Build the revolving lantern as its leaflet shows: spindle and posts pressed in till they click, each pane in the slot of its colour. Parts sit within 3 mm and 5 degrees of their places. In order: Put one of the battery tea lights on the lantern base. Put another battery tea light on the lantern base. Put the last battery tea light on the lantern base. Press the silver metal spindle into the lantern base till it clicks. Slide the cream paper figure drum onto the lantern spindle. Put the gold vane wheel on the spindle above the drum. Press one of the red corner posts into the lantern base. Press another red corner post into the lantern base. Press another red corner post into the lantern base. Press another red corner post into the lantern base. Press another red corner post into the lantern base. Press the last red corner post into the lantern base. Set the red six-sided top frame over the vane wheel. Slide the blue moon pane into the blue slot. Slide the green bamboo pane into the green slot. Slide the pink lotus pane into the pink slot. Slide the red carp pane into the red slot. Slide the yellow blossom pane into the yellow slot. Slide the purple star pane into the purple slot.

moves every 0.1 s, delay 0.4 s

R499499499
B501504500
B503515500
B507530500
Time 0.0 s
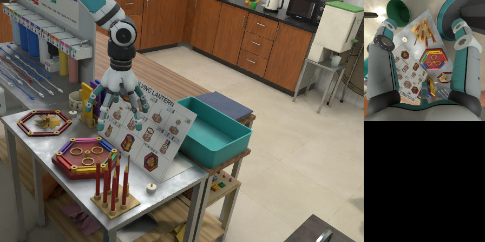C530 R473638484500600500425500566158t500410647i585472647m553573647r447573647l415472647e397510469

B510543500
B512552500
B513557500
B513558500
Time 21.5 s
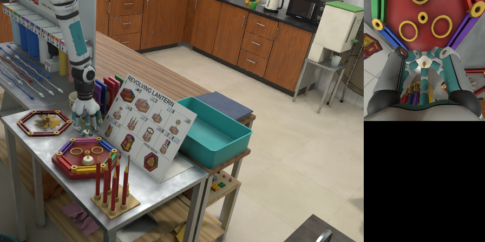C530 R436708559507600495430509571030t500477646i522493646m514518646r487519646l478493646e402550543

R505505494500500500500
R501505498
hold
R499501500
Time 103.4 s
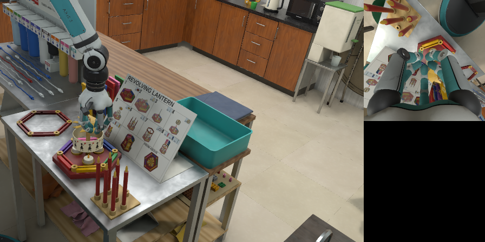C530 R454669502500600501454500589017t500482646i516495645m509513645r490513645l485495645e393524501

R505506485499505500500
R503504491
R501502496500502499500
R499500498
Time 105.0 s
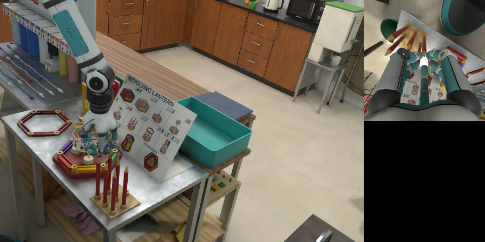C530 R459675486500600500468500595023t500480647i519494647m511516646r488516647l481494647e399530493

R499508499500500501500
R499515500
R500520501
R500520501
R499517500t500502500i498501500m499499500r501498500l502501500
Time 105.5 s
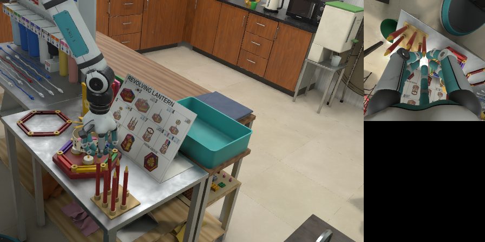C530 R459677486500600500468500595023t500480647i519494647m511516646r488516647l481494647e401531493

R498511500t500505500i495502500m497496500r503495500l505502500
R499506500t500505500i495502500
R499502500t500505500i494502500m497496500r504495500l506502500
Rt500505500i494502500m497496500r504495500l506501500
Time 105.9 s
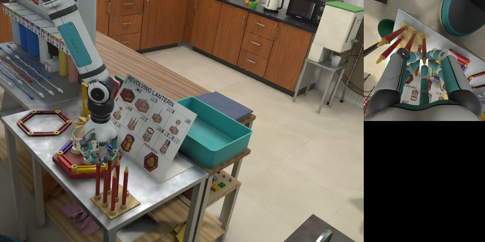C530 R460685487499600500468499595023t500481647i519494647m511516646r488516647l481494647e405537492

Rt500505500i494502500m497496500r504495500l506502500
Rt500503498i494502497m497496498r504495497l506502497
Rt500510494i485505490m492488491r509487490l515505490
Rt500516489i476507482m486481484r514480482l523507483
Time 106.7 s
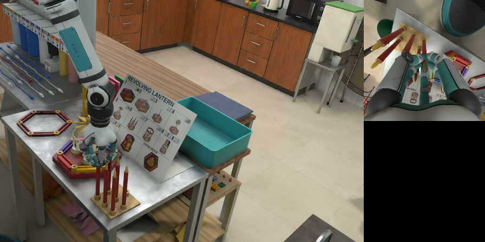C530 R460687487499600500468499595008t500488646i512496647m507510646r493510647l489496647e406538492

R495485502
R487485506
R477486512
R467485519
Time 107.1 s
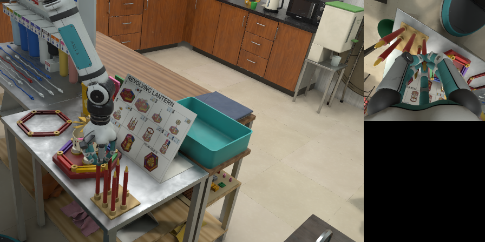C530 R459684487499600500468500595008t500488646i511496647m507510646r493510647l489497647e404535493

R461484525
R457484529
R457485533500499501500
R460487537
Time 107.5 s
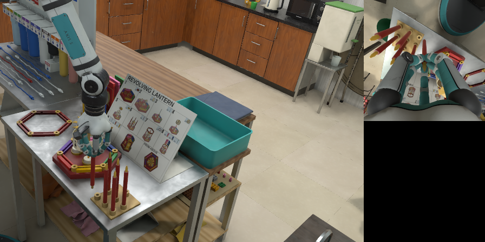C530 R451678492500600500468500595008t500488646i511496647m507510646r493510647l489497647e398528496

R463489541
R466491544500499501500
R470493547
R474495549501499501500
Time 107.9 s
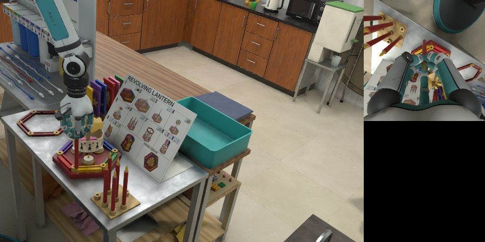C530 R434672507499600500467500594008t500488646i511496647m507510646r493510647l489497647e387519503

R479496551
R487497552
R494498552
R500500548501499501500
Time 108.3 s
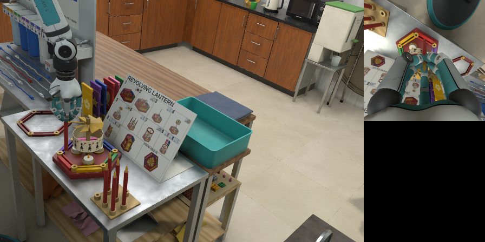C530 R422669527499600499466500594008t500488646i511496647m507510646r493510647l489497647e379515513

R502503542
R504507533501500500500
R503510524
R502514513
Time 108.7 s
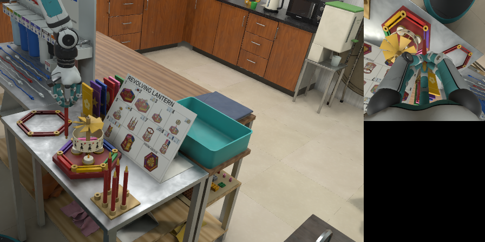C530 R419668549498600499465500594008t500488646i511496647m507510646r493510647l489497647e377517524

R501516504
R501513500
R500507499
R499503499
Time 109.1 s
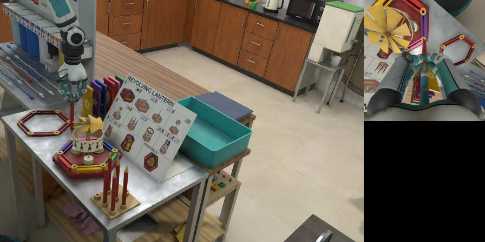C530 R420672559498600499465500594008t500488646i511496647m507510646r493510647l489497647e379520530

R499501498
hold
R500500499
hold
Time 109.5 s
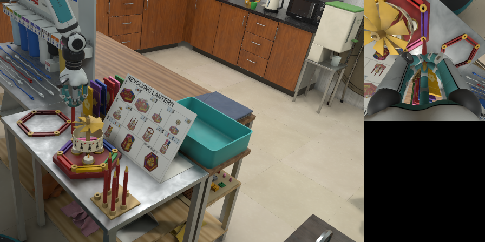C530 R421676560498600500465500594008t500488646i511496647m507510646r493510647l489497647e383524533

hold
hold
hold
R500499498
R501499498
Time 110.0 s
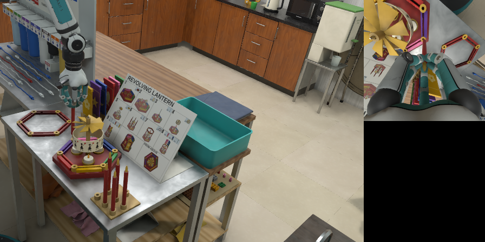C530 R421677560498600500465499594008t500488646i511496647m507510646r493510647l489497647e383524533

hold
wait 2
R500500499
R502502498
R503503498
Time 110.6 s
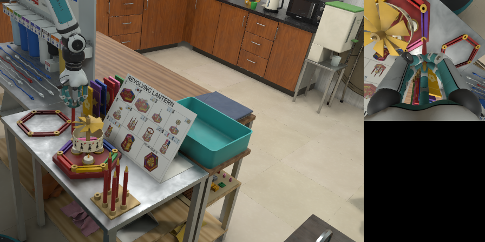C530 R421677560498600500465499594008t500488646i511496647m507510646r493510647l489497647e383524533

R502504499
R501505500
R500505499
R500505499
R499505499
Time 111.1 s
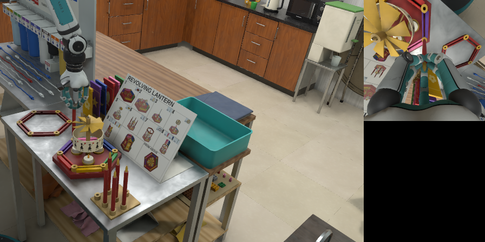C530 R422678560498600500465499594008t500488646i511496647m507510646r493510647l489497647e384525533

R499505499
R499505499
R500505499
R500505499
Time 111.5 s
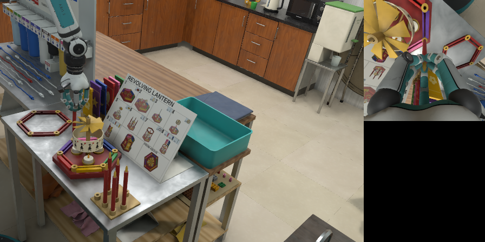C530 R422681560498600500465499594008t500488646i511496647m507510646r493510647l489497647e386526534

R499506498t500516489i475509481m486481484r515479481
R499507498
hold
Ri475508482r515479482
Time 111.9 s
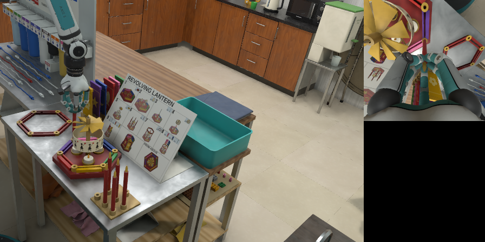C530 R422683560499600500465499594007t500489646i511496647m507510646r493510647l489497647e387528535

R500503499
R500501499
R500498499
R499497498
hold
R500497499
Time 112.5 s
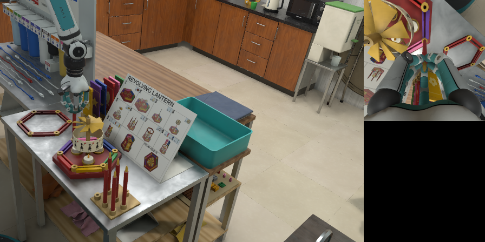C530 R422683560498600500465499594008t500489646i511497646m507510646r493510646l489497646e387528535

hold
hold
hold
R500499499
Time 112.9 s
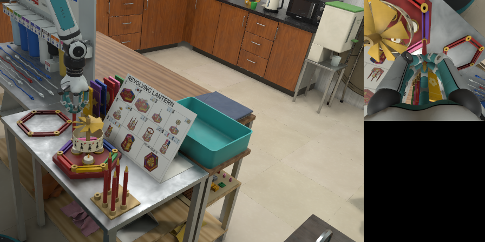C530 R422683560498600500465499594008t500488646i511496647m507510646r493510646l489497646e387528535

hold
hold
hold
R500499499
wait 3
Rt500513492i481506487m489485488r512484487l519506487
R500498499t500504497i493502496m496495496r504494496l507502496
R500497498t500499500i501500500m500501500r499500500l499500500
hold
Rm500500499r500500499
Rt500499499i500500499m500500499r500500499l500500499
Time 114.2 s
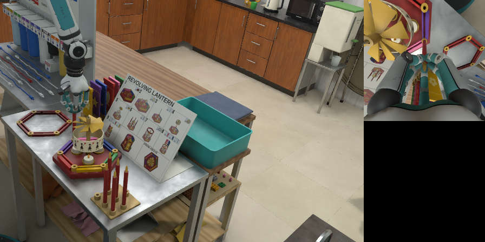C530 R422683560498600500465499594009t500488646i512496647m508510646r493510647l489497647e387528535

Rt500497499i502499499m501501499r499502499l498499499
Rt500494500i506497499m503504499r496505499l493497499
Rt500495501i506497499m504505500l494498500
Ri504499500m503503501r498503501
Ri501500501m501501501
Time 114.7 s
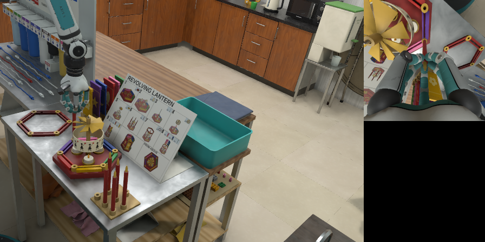C530 R422682560498600500465499594013t500486645i514496647m509513646r491512647l487496646e387528535

hold
hold
hold
R500498499
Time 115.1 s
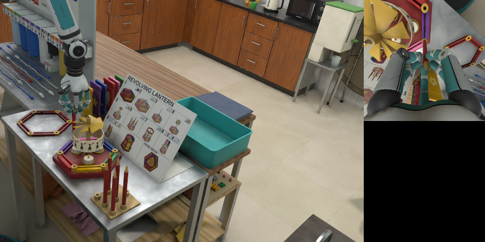C530 R422682560498600500465499594024t500481646i519494647m512516646r488516647l481494646e387528535

R500495499
R500490499
R499482499
R499477499
R502478496
R506481491
R512482482500501500500
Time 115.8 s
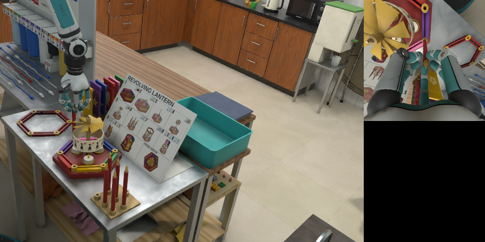C530 R422679560498600500465499594024t500481646i519494647m512516646r488516647l481494646e384525533

R517482473500502500500
R524482465500502499500
R529482460500502499500
R531487456500502500500
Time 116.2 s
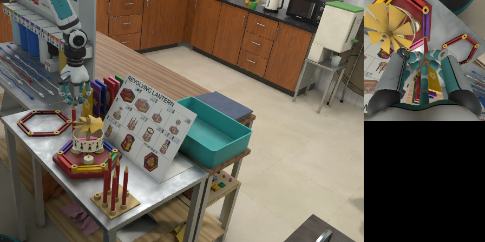C530 R424671557499600500465499594024t500481646i519494647m512516646r488516647l481494646e380520527

R532494455499503500500
R533500455499503500500
R534504455500503499500
R533508455500504499500
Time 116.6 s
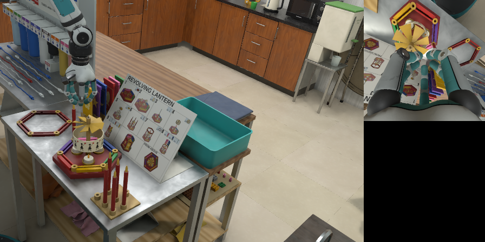C530 R434663542499600501468499595024t500481646i519494647m512516646r488516647l481494646e381517517

R532511456499504499500
R530514459499503499500
R529515462
R525514466499501499500
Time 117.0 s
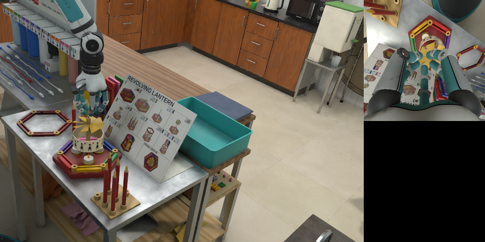C530 R448664522499600501472499596024t500481646i519494647m512516646r488516647l481494646e389521509

R521512471499501499500
R516510477500501499500
R512508483
R507505489
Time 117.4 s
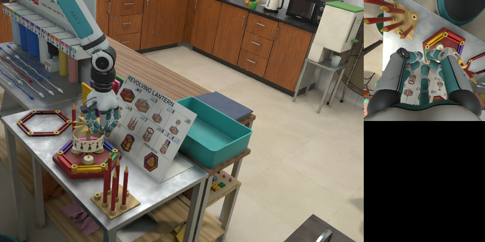C530 R460670505500600501476499597024t500481646i519494647m512516646r488516647l481494646e398528501

R503502494
R501500497
hold
hold
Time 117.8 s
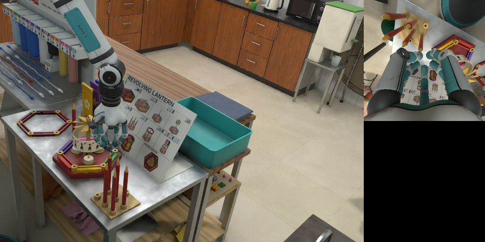C530 R467675496500600501477499597024t500481646i519494647m512516646r488516647l481494646e403533497

hold
hold
hold
R498499500
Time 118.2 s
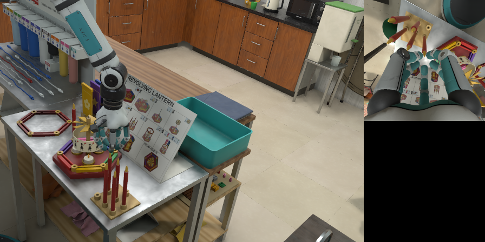C530 R468675494500600500477500597024t500481646i519494647m512516646r488516647l481494646e403533497

hold
R498499500
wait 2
R499503500500501500500
R499508499
R499515499499501500500
R499519500
R499520500
R499516500t500501500i498501499m499499500r501498499l501500500
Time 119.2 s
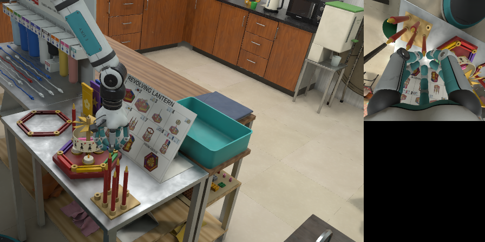C530 R467676495500600500478500598024t500481646i519494647m512516646r488516647l481494646e404534497

R499511500t500504500i494502499m497496500r503495499l504501500
R498506500i495502500r503496500
Rt500504500i495501500m497496500r503496500l504501500
Rt500504500i495501500m497496500r503496500l504501500
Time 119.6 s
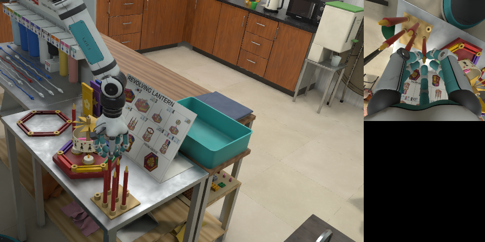C530 R468683494500600500479500598024t500481646i519494647m512516646r488516647l481494646e407538497

R499499500t500504500i495501500m497496500r503496500l504501500
Rt500499500i499500500m497496500r501500500l504501500
Rt500503499i495502497m497496498r503495497l504501498
Rt500510494i485505490m492489491r509487490l513504491
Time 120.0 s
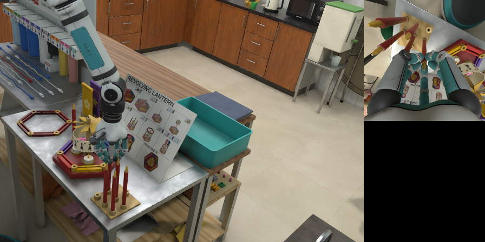C530 R467687494500600500479500598014t500485646i514496647m509512647r491512647l485495646e409541497

Rt500517490i477508484m487482484r514481484l521507485
Rt500518489i475508482m485480482r516479482l523508483
R499496499r515480483
R499492499m486481484
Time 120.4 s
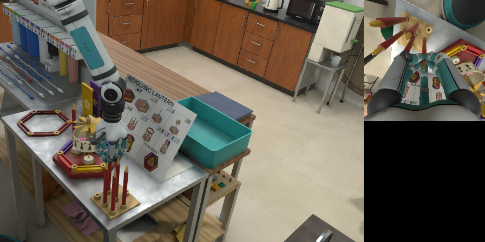C530 R468687495500600500479500598011t500486647i513496647m508510648r492511647l487496647e409541497

R498487500
R498484502
R497484509
R495485520
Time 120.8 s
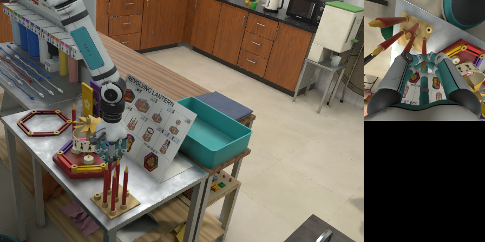C530 R468687494500600499479501598008t500488646i511497646m507509646r493510646l488496646e409541497

R494485532
R493483541
R491482548
R490481551
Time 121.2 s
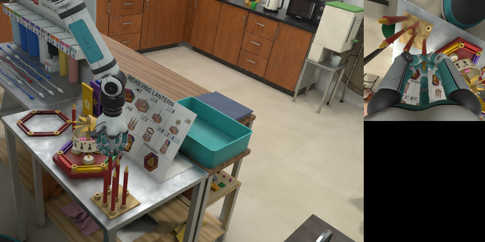C530 R467680497500600500478500598008t500488646i511497646m507509646r493510646l488496646e405536499

R491483553501499500500
R491486553
R489490554501499500500i476507483m487480483
R487493554501498500500
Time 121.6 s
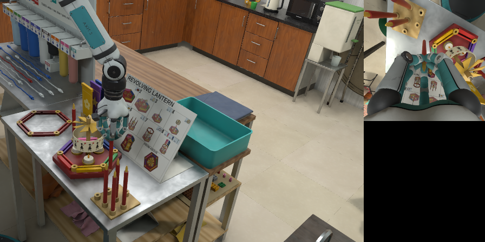C530 R465673515500600499479501598008t500488646i511497646m507509646r493510646l488496646e400531509

R482498551
R476502546
R474505540500500500500
R475505533
